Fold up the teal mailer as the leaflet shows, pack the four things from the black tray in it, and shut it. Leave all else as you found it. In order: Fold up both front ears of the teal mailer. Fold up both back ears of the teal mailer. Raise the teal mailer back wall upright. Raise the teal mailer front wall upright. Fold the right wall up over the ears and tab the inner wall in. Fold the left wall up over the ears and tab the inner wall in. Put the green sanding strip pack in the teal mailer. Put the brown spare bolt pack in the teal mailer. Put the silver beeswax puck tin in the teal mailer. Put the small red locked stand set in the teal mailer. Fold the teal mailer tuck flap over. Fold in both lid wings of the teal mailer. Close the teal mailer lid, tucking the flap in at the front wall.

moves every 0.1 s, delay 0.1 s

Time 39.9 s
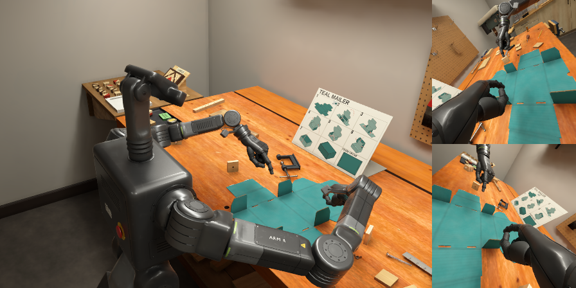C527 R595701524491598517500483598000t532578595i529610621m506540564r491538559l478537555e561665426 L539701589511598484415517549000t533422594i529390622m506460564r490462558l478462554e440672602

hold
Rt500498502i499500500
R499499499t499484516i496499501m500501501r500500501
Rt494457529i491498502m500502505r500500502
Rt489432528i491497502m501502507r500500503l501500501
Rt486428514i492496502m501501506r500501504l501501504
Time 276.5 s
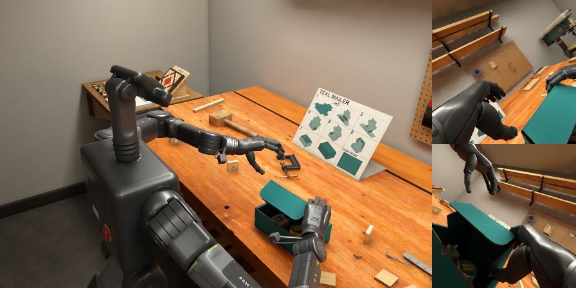C527 R574697508525564572520423561062t514509624i521588625m504585626r487582621l472583609e532680386 L545668543563578503423563492070t515496625i521411625m504410625r488410622l473411609e445656601

L509503484498494519500
L509502484497495519500
L509503484497495519500
L510503484497495519500
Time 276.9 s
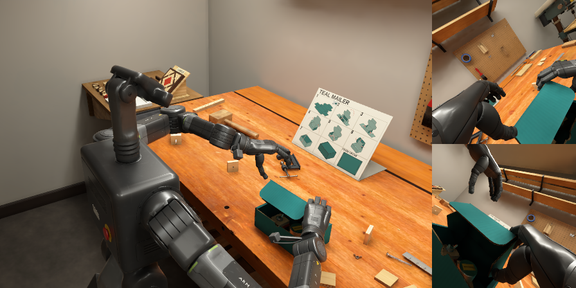C527 R574697508525564572520423561063t514509624i521588625m504585626r487582621l472583609e532680386 L549671536538592504409538483070t515496625i521411625m504410625r488410622l473411609e462648592

L510503484498494519500
L509503485498494519500e529484472
L509503486498495518500e525485474
L507503488498496515500
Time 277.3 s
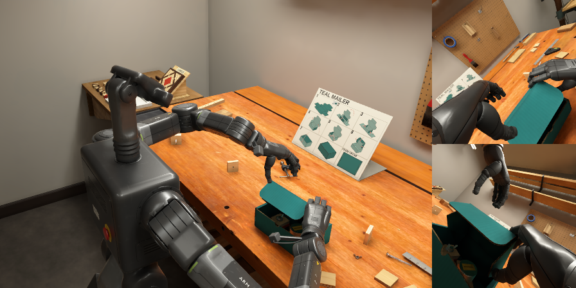C527 R574697508525564572520424561063t514509624i521588625m504585626r487582621l472583609e532679386 L552673530513599502404513475070t515496625i521411625m504410625r488410622l473411609e474642583

L505502491499497511500
hold
L500499499500499502500
hold
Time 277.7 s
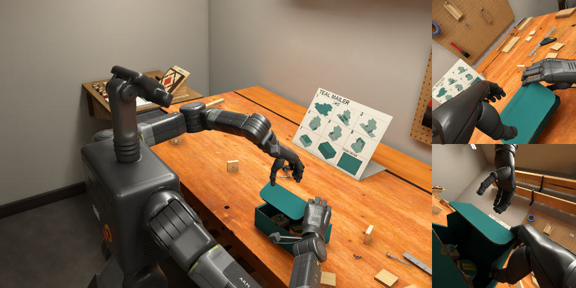C527 R574697508525564572520424561063t514508624i521588625m504585626r487582621l472583609e532680386 L554674526500600500404500472070t515496625i521411625m504410625r488410622l473411609e478640578

hold
hold
L498506500499500501500t500498500i500504500m500504500r500504500l499506500
L497514499499500502500t500492500i500510500m500510500r500510500
